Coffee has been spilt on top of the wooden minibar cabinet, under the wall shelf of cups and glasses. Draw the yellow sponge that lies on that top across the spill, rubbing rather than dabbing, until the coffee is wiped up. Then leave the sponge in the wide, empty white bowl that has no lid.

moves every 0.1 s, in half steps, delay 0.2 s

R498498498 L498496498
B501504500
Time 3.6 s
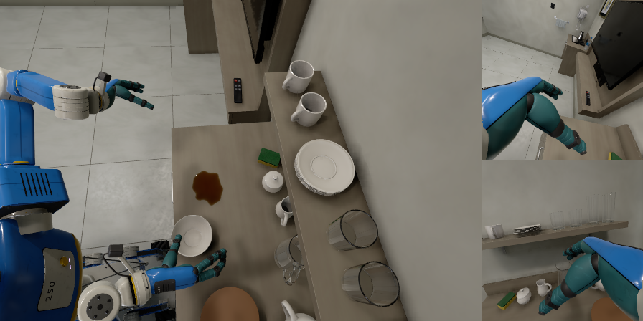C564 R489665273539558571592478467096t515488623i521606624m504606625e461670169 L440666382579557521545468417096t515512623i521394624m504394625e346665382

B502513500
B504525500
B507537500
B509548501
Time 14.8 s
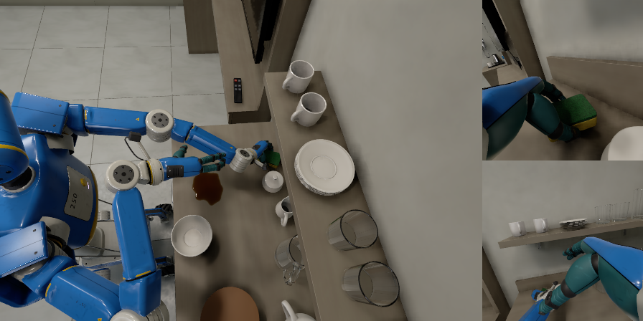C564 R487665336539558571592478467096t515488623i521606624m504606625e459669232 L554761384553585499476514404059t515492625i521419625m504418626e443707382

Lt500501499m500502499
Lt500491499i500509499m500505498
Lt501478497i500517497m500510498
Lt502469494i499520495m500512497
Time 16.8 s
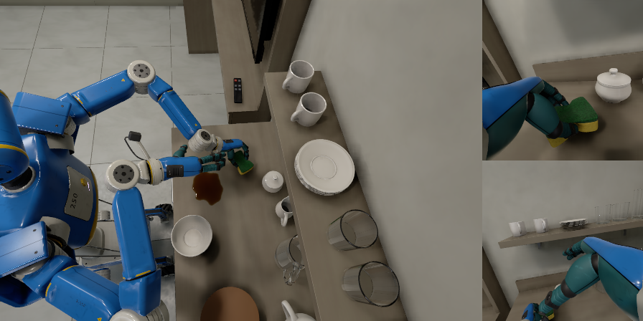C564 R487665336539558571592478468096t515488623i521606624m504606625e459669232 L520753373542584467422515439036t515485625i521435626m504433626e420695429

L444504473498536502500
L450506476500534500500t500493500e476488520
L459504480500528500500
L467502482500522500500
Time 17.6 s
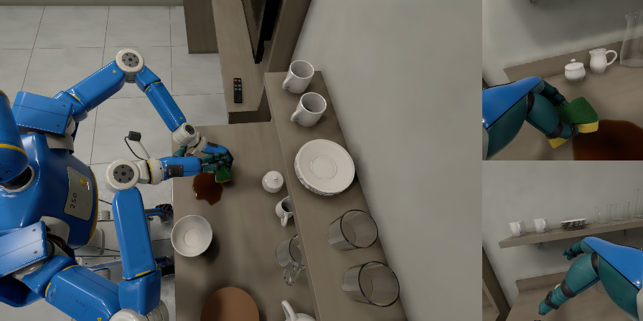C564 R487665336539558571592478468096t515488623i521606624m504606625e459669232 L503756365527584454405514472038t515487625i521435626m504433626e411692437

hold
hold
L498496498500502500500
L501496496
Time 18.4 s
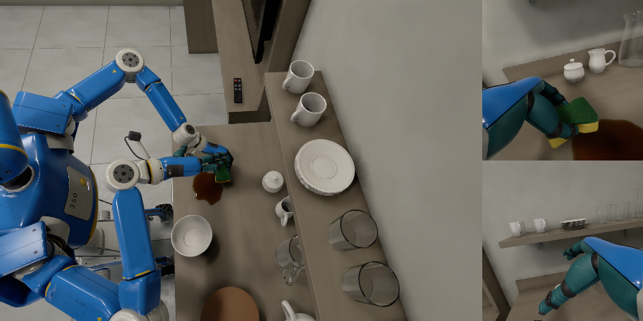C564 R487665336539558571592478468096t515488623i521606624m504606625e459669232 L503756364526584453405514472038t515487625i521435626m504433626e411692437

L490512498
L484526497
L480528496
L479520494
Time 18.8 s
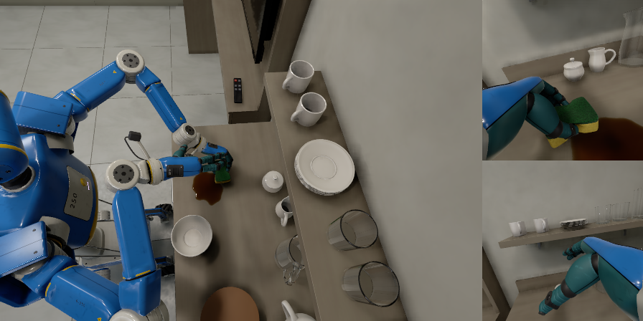C564 R487665336539558571592478468096t515488623i521606624m504606625e459669232 L502758364526584453405514472038t515487625i521435626m504433626e411693437

L469508492
L455504490e484504511
L437502488e477504514
L425502486e470504519
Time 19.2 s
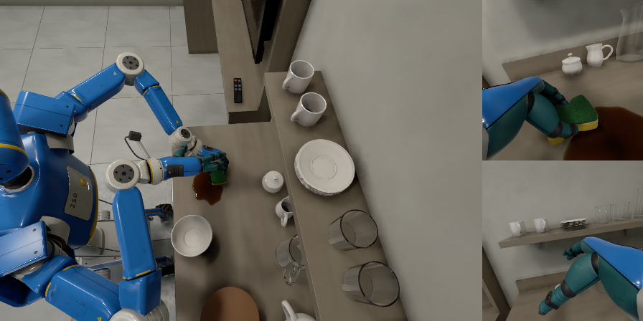C564 R487665336539558571592478468096t515488623i521606624m504606625e459669232 L496762363527584453405515472038t515486625i521434626m504433626e408697439

L417500484e468504518
L416500480
L429500476
L445500469
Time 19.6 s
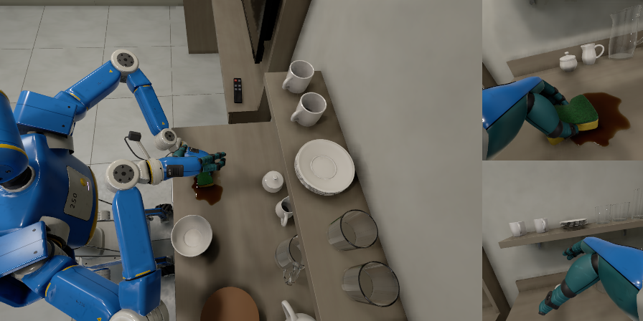C564 R487665336539558571592478468096t515488623i521606624m504606625e459669232 L480762360527584453405515472038t515486625i521434626m504433626e401698443

L470502456
L494500444
L514500446e548516470
L530500459i500503499e547508468
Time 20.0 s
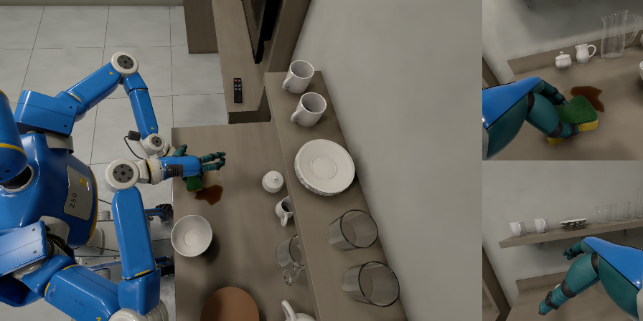C564 R487665336539558571592478468096t515488623i521606624m504606625e459669232 L473762353527584453405515472037t515486625i521434626m504433626e402701442

L548500481e537498474
L563500500
L575498510
L581498515
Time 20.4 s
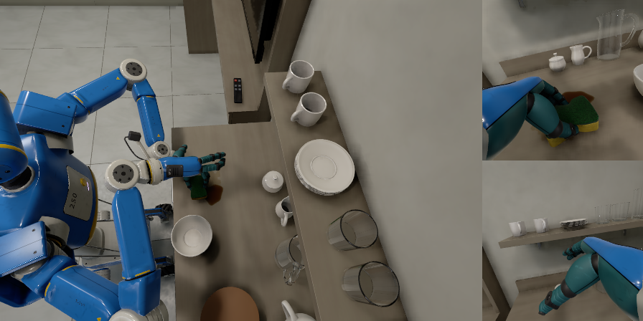C564 R487665336539558571592478467096t515488623i521606624m504606625e459669232 L481762347526584453405514472038t515487625i521434626m504434626e411703436

L581498513e528488479
L572498507
L557498490
L536500472
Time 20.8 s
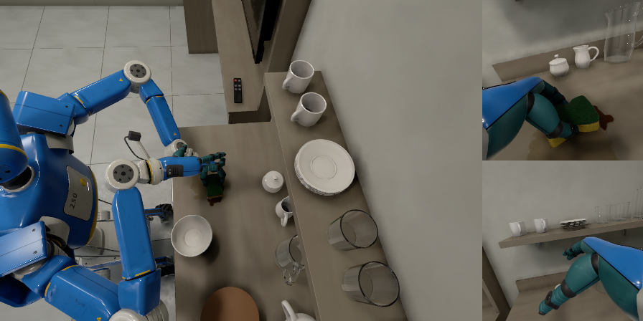C564 R487665336539558571592478467096t515488623i521606624m504606625e459669232 L499762350526584453405514472038t515487625i521434626m504434626e418701431

L519498455
L503498443
L481498450e519510477
L458498462e506510491
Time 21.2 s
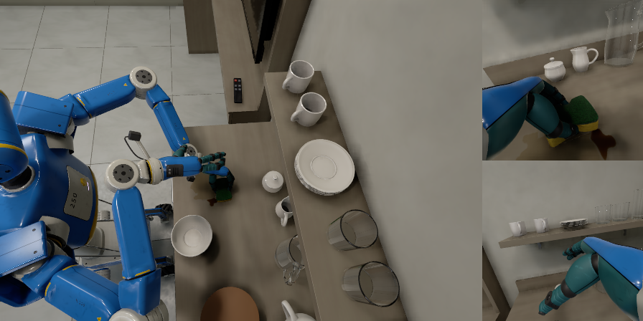C564 R487665336539558571592478467096t515488623i521606624m504606625e459669232 L505762343526584453405514472038t515487625i521434626m504434626e422702426

L436498474e493512505
L420500481e485514514
L415500484e485510514
L419500485
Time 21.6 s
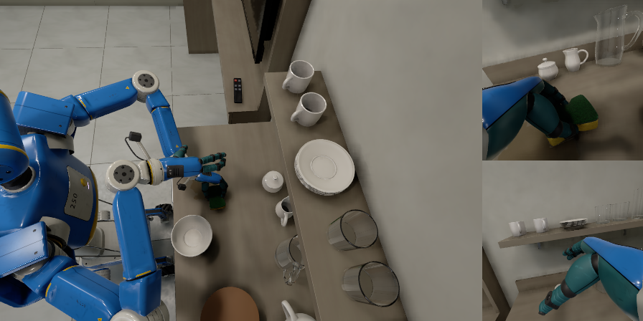C564 R487665336539558571592478468096t515488623i521606624m504606625e459669232 L494762336526584453405514472038t515486625i521434626m504433626e423705425

L431500487
L443498489
L461486489
L476472489
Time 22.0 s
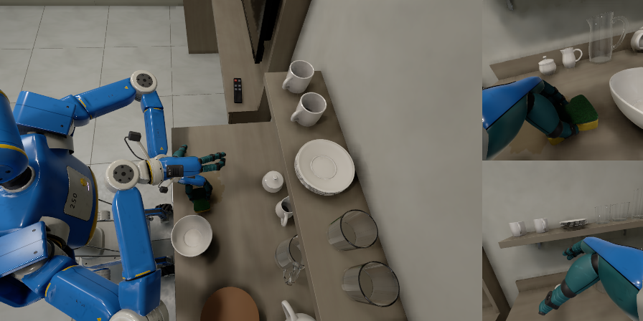C564 R487665336539558571592478468096t515488623i521606624m504606625e459669232 L480761333527584453405515472038t515486625i521434626m504433626e420708427

L487448492e508466501
L491430496e507450503
L494422499e505444505
L496428499
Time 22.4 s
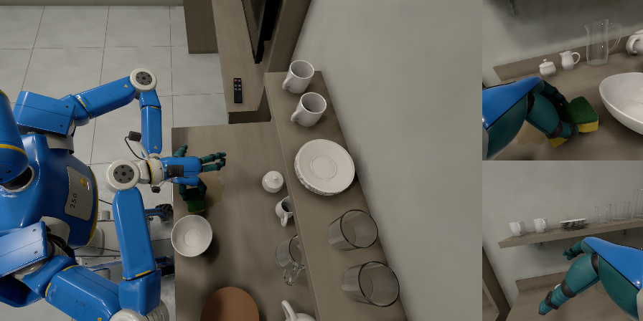C564 R487665336539558571592478467096t515488623i521606624m504606625e459669232 L477754331526584453405514472038t515486625i521434626m504433626e421705427

L497442495
L497460493
L499480494
hold
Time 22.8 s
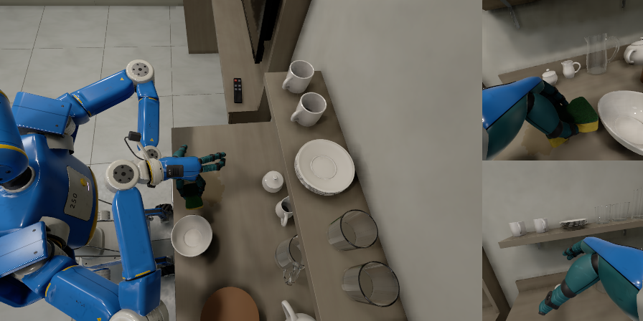C564 R487665336539558571592478467096t515488623i521606624m504606625e459669232 L476741331526584453405514472038t515486625i521434626m504433626e422695428

L498498500
hold
hold
hold
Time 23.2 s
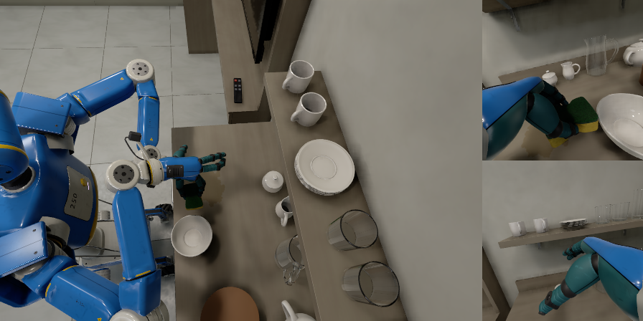C564 R487665336539558571592478467096t515488623i521606624m504606625e459669232 L476740330526584453405514472038t515486625i521434626m504433626e423694427

hold
hold
L498498502
hold
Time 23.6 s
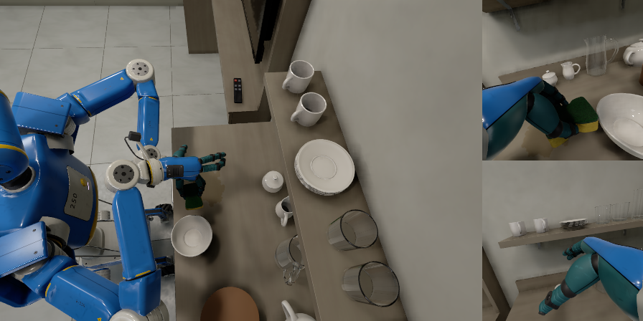C564 R487665336539558571592478468096t515488623i521606624m504606625e459669232 L476740330526584453405514472038t515486625i521434626m504433626e422694427

hold
hold
L498490479
L498484457
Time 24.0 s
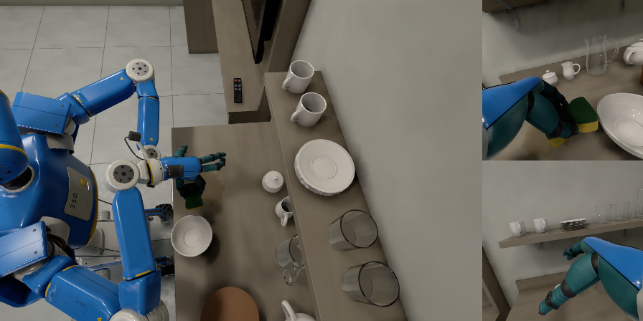C564 R487665336539558571592478468096t515488623i521606624m504606625e459669232 L476740330526584453405514472038t515486625i521434626m504433626e422694427

L499482439e545494447
L502486427
L502488413
L501494407e550508410
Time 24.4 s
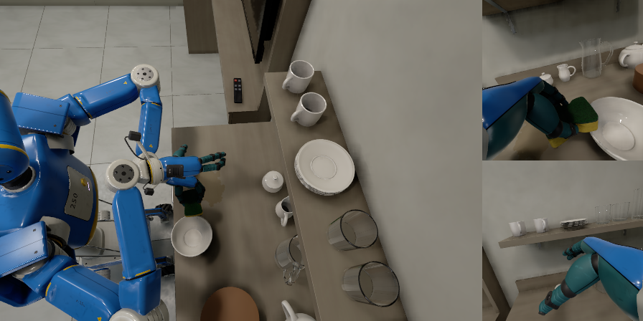C564 R487665336539559571592478467096t515488623i521606624m504606625e459670232 L477738319526584453405514472038t515486625i521434626m504433626e431694417

L500508404e544516405
L500526413e535522413
L499548441e520534439
L499556471e506536469
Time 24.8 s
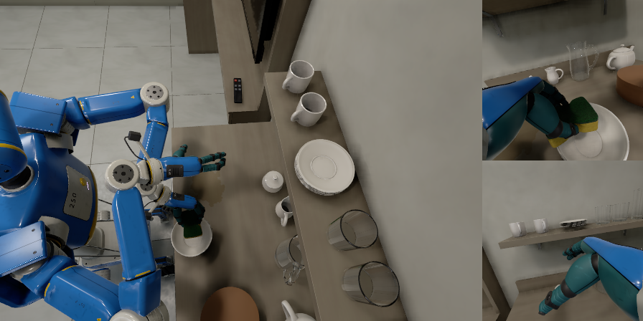C564 R487665336539558571592478467096t515488623i521606624m504606625e459669232 L477740299526585454405514472038t515486625i521434626m504433626e440697398

L498558491
L496548501
L495534503
L498522502
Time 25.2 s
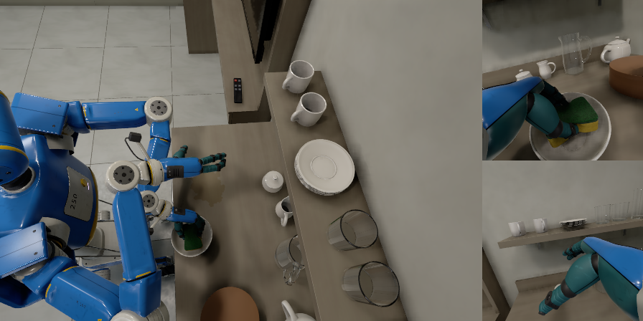C564 R487665335539558571592478467096t515488623i521606624m504606625e459669232 L478751295526585453405514472038t515486625i521434626m504433626e441703393

hold
L498502502
L498498502
hold
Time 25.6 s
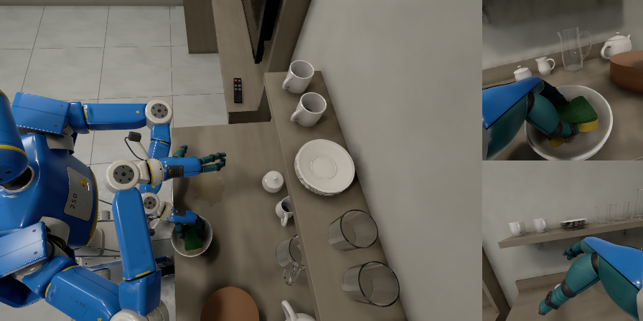C564 R487665336539558571592478467096t515488623i521606624m504606625e459669232 L477755295526584453405514472038t515486625i521434626m504433626e440707393

hold
hold
Lt500494499i500501500m500501499
Lt500501500i500491501m500491500
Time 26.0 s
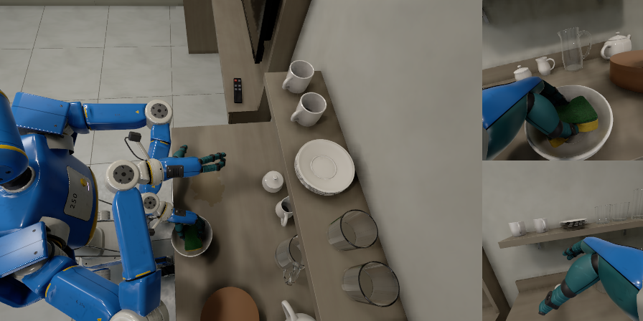C564 R487665336539558571592478467096t515488623i521606624m504606625e459669232 L477755295526584453405514472038t515486625i521434626m504433626e440707393

Lt500507500i500480500m500485500
Lt500509499i500479499m501482499
Lt500507499i500483498m501484498
Lt500505499i500493499
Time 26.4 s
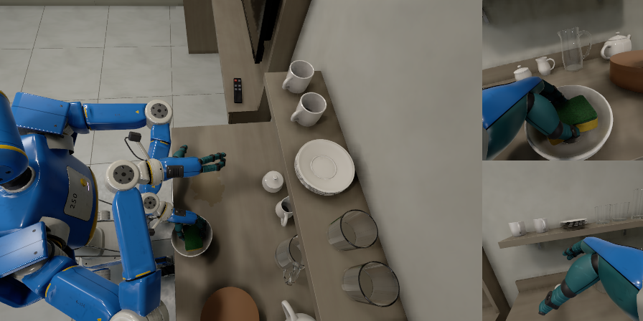C564 R487665336539558571592478467096t515488623i521606624m504606625e459669232 L477755295526584453405514472062t515494625i521416626m504418626e440707393

Li500499500m500496500
Lt501500500
L497490504t500499500
L497474506e501484504
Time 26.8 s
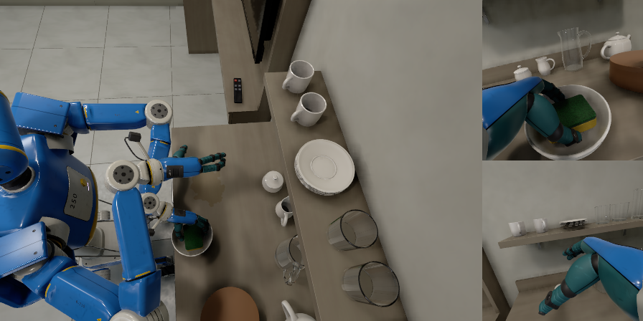C564 R487665335539558571592478467096t515488623i521606624m504606625e459669232 L477755295526584453405514472074t515498624i521409625m505409625e440707393

L494456509m499500500e502472511
L490442512m500501500e502464513
L481430515e501458516
L472416519e499454518
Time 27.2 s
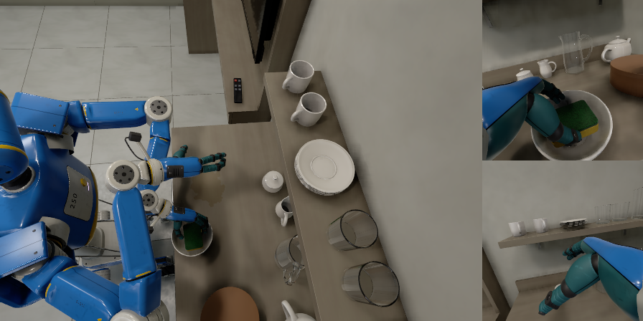C564 R487665335539558571592478468096t515488623i521606624m504606625e459669232 L477749296526584453405514472073t515497624i521410625m504409626e441704394

L466416520e497454518
L462426519e496456520
L462438517
L467450514
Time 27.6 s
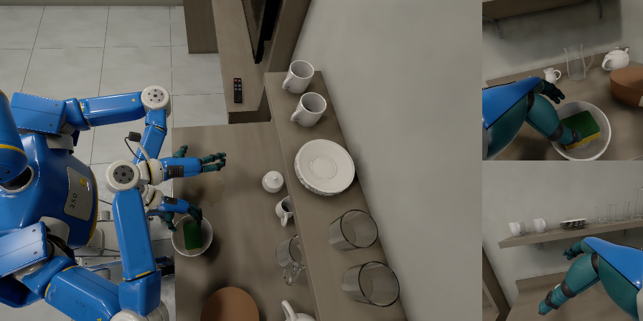C564 R487665336539558571592478468096t515488623i521606624m504606625e459669232 L470731301526584453405514472073t515497624i521410625m504409626e440692399

L478464508
L489482504
hold
hold
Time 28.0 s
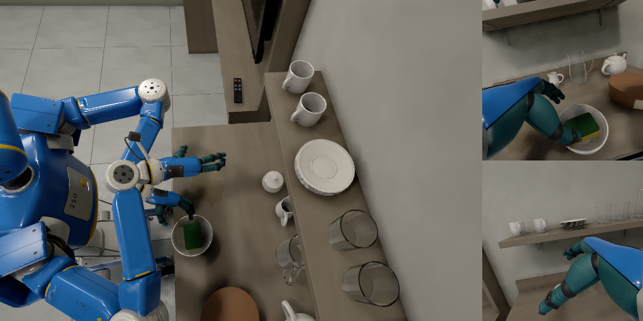C564 R487665336539558571592478467096t515488623i521606624m504606625e459669232 L466724302526584453405514472073t515497624i521410625m504409626e440688400

hold
hold
hold
hold
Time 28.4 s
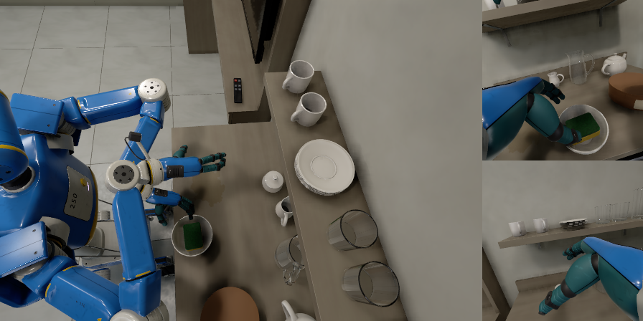C564 R487665336539558571592478467096t515488623i521606624m504606625e459669232 L466724302526584453405514472073t515497624i521410625m504409626e440688401

hold
hold
hold
hold
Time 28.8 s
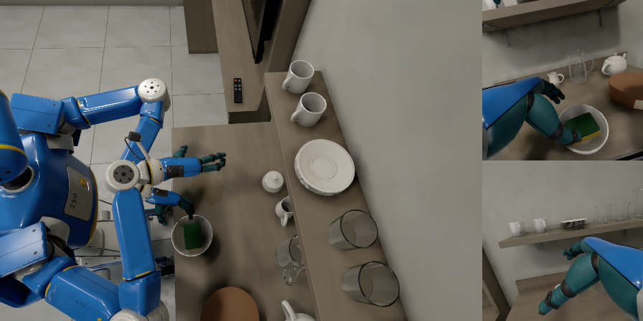C564 R487665336539558571592478468096t515488623i521606624m504606625e459669232 L466724302526584453405514472073t515497624i521410625m504409626e440688401

hold
hold
hold
hold
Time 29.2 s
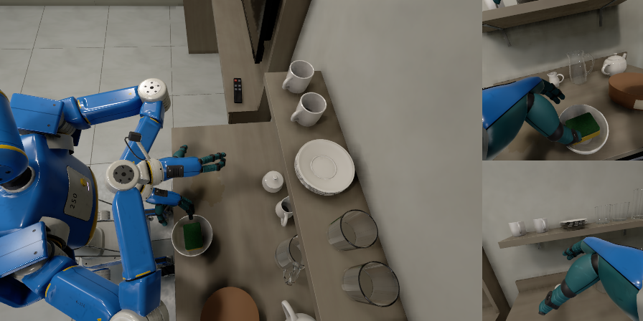C564 R487665336539558571592478467096t515488623i521606624m504606625e459669232 L466724302526584453405514472073t515497624i521410625m504409626e440688401

hold
hold
hold
hold
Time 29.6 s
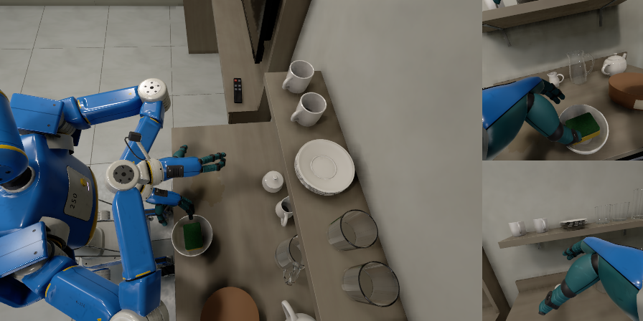C564 R487665336539558571592478467096t515488623i521606624m504606625e459669232 L466724302526584453405514472073t515497624i521410625m504409626e440688401

done
